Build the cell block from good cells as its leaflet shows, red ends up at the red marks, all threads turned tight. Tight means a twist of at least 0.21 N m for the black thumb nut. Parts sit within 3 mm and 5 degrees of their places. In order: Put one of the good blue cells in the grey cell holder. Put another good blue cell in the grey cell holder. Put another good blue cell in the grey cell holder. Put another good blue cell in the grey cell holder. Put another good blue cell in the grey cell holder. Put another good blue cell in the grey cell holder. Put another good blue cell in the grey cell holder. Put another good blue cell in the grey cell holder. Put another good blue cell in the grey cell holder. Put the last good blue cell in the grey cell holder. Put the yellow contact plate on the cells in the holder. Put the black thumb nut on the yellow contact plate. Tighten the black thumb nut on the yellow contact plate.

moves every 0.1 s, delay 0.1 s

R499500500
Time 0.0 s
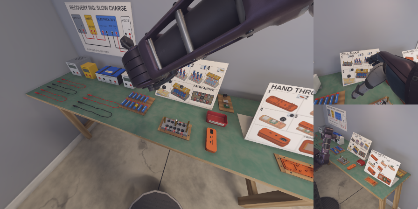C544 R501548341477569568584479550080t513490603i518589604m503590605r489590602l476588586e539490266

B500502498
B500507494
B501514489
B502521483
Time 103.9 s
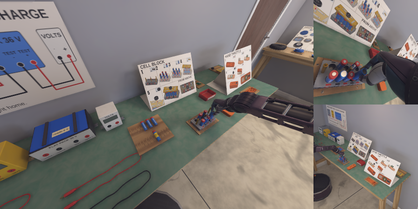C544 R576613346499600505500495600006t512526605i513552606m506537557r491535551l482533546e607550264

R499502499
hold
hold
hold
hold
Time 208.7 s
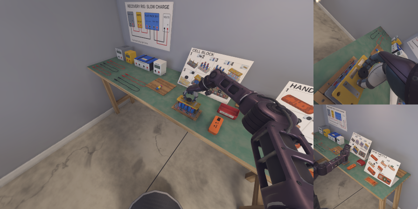C544 R549612372500600499415500552034t513515605i520563605m505562606r492534555l482533550e574564296

R499499498500497499500t500504500i500496500
Rt500506499m500497499
Rt502519495i499492498m500491496r500500498l500500498
Rt503528489i498487495m500486493
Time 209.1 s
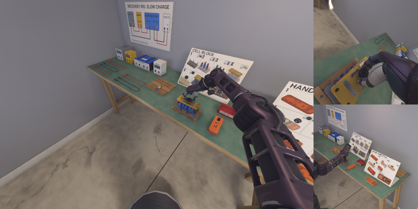C544 R548612372500600500410500544025t512520605i520557606m505557606r492534555l482533550e570564298

R499499499500503500500t502520493i499491497m500490496r500500497
R499498500500517500500t501515495i499494498m500493497l501500498
R499498499500532500500t501514496i499495499r500500498
R499498498501541500500t501513497i499496499m499494498r500500498l500500498e536487481
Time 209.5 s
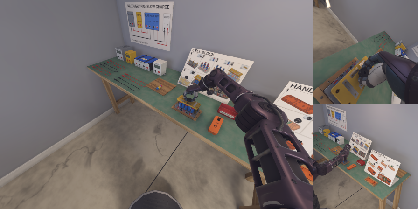C544 R549612372501600499418501557023t512521604i520556605m505556605r492534552l483533547e578563294

R499498499501544500500t502514497i499495499r500500498l500500498
R498499499501545500500t502515496i499493498m500492497r500500498
R498499499500545501500t502516495i499492498m500491497r500500498l500501498
R498499499500545501500t502518495i499490498m500489497r500500498e496487502
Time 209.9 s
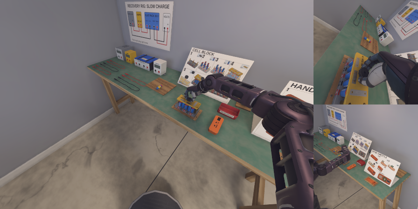C544 R548611372501600500465501594023t512522604i520557605m505557605r492534550l482533545e584554291

R499499499500548500500r500501498
R499499499500552500500l500501499
R499499499500555500500t503515496i498492498m500491497e469492518
R498500499500555500500t502511497i499494498m500493498e460489520
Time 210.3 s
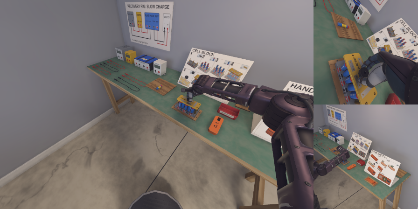C544 R548612372500600500522500598022t512522604i521556605m505557605r492534548l482534543e580553293

R498499499500542499500t501505499i499497499m500497499e463490517
R498499499500524499500t499500500i501500500m500501500l500499500
R499499498499496500500t500498500i500503500m500502500e500495500
R499499498499469500500t501496500i500505500m500504500e522493489
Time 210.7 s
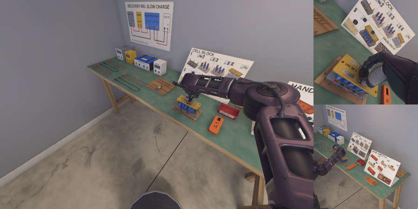C544 R548612372500600501571499571025t511520604i521557605m505559606r492535548l482534543e568549299

R500499498499452500500t501493500i499507500m500506500r500500502l500499503
R499500499500446500500t501495500m500506499r500499505
R499499499500447500500i500502500m500503499l501499505
R499499500501451500500e520510488
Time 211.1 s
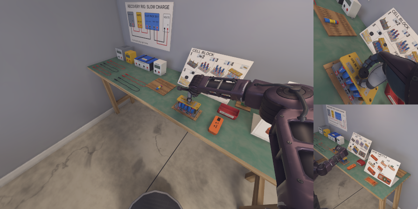C544 R548612372501600499515501599037t512515604i520564605m505565605r492534551l482533546e580550293

R500499500500454501500m500499500r500500502l500500503
R499499500500456501500l500500501
R500499500500456500500r500500502l500500501
R499499500501455500500l500500501
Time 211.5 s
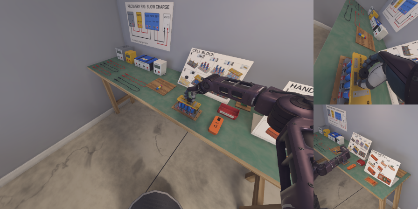C544 R548612372501600499453501588037t513514604i520564605m505564605r492534554l482532549e583557291

R499500500500454500500
R499500499500461500500t500505500i499495500m500496500
R498500499500475501500
Rt500505500i500495500m500495500
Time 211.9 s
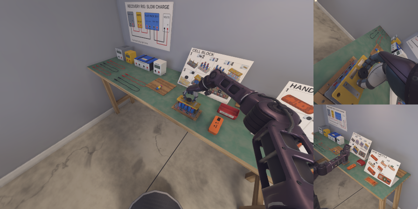C544 R548612372500600500413500550033t513516604i520561605m505562605r492533555l482533550e572564297

R499500498500500499500t500504500i500496500m500496500
R500499499500514499500i500498500m500499500
R499499499500530499500t501517496i499492498m500494498r500500499l500501499
R499499499501541500500t503527490i498487496m500489495r500500497l501500498
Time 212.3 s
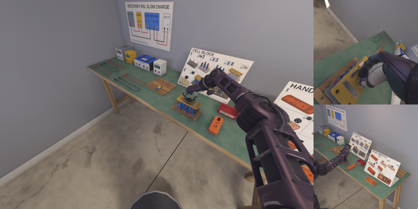C544 R549612372501600499417501556026t512520604i520558605m505559605r492533555l482533550e577563294

R498499499501545500500t504527489i498486495m500488495l501500498
R498499499501545501500t504528489i498483495m499485495l501500498
R498499499500546501500t504528488i498482494r500500498l501500498
R498499499500546501500t504525491i498486496m500488496r500500498l500500498e496486502
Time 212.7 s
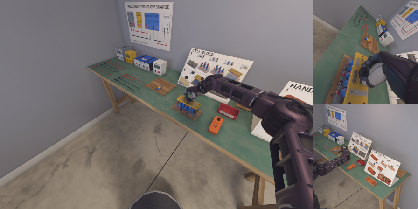C544 R548612372501600500464500593021t511522604i521556605m505557605r492533552l483533547e584555291

R498499499500548500500t505520494i498489497m500491497r500500498l500500498
R498499499500551500500t505514497i498492498m500494498r499500498l500500498
R498499499500555500500t504509498i498494499m500495499r499500498e470493517
R498500499500555500500t503507499i498495499m500497499l500500499e460491521
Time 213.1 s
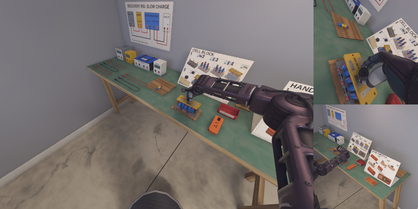C544 R548612372500600500531500595022t512522604i521557605m505557605r492533549l482533545e576552295

R498500499500542499500t501503499i499497499m500498499e463490517
R498499499499524499500t499500500i501500500m500500499r501500501l500500501e474490510
R499499499499496500500t500498500i501502500m500502500
R499499499499469500500t500496500i501504500m500504500
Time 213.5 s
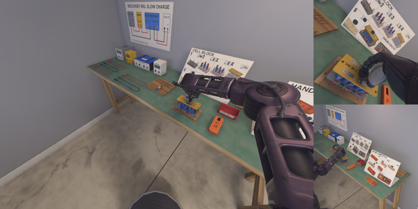C544 R548612372500600500571500571025t511520604i521558606m505558605r492533549l482533545e568548299

R499500498500452500500t501493499i500507499m500507500r500500502l500500501e535500483
R500499498500446500500t501495500i499505500m500506500l500500501
R500499499500448500500m500502500r499501504l500500501
R499499500500452500500l500500501
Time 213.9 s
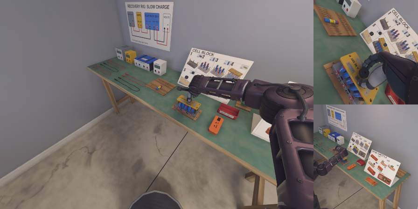C544 R548612372501600499515501599038t512514604i521564605m505565605r492533551l482533546e580549292

R499499500500455501500r499501503l500500501
R499499500501457501500r500500502l500500501
R500499500501457501500l500500501
R499499500500456500500l500500501
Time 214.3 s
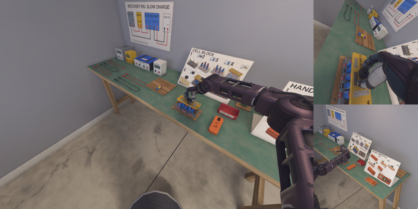C544 R548612372501600500454501589038t512514604i520564606m505564605r492534555l482533547e583557291

R499499500500454500500l500500501
R499500500500460500500t500505500i500494500m501495500l501500502
R498500499501473500500
R498500498501487500500t500505500i500494500m500495500
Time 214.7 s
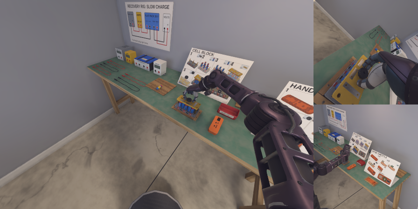C544 R548612372500600499416500554035t512515604i520563606m505563605r492534555l482533549e574563296

Rt500504500i500496500m500496500
R500499499500499499500t501508498i499495499m500497499
Rt503523492i498488496m500490496r500500498l500500498
Rt505535484i497481492m499484492
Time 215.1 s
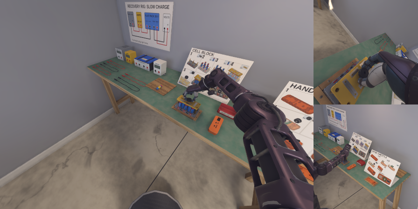C544 R548612372500600500410500544025t512520604i520557606m506558605r492534555l482533550e570564298

R499499499500502500500t504531487i498483494m499486494r500500497
R499499499500514500500i498482494m499486495l500500498
R499499499500529499500t503524491i498485495m500489496r500500498
R499499499500539500500t502516496i498490498m500494499r500500498l501501498
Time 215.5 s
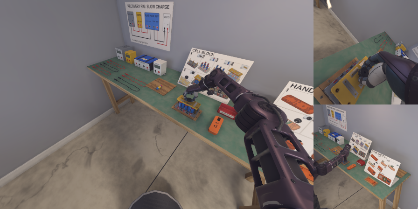C544 R549612372500600500413501550022t512522604i521556605m505556604r492534553l482533547e573564297

R499499499501542500500t502512497i498492498m500495499r500500498l501501498
R498499499501543500500t502510498i499493499m500496499r500500498
R498499499500544501500t502509498i499494498m500496499r500500498l500500498e505474496
R499500499500544501500t502507499i499495499m500497499r500500498e498480500
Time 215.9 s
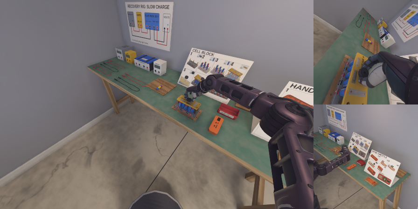C544 R548612372501600500460501592024t511520604i520557606m505557605r492534550l483534545e584556291

R499500499500545500500i499494499r500501498
R499499499500549500500t502511497i499493498m499495498l500501499
R499500499500554500500t503514496i499491497m499493497
R498500499500556500500m500493498r499501499e464495520
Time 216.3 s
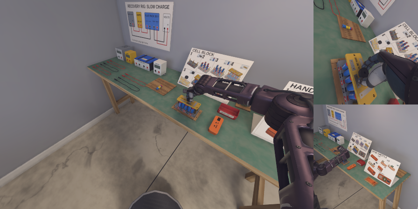C544 R548612372500600500522500597023t512521604i520557606m505557605r492534548l482534543e578552294

R498500499500550499500t502509498i499494499m500496499r500501500e459490519
R498499498500534499500t500502500i500499500m500499500r500500501
R499499499500511499500t500498500i500502500m500502500r500499500e486492505
R499500499499482500500t500496500i500504500m500504500
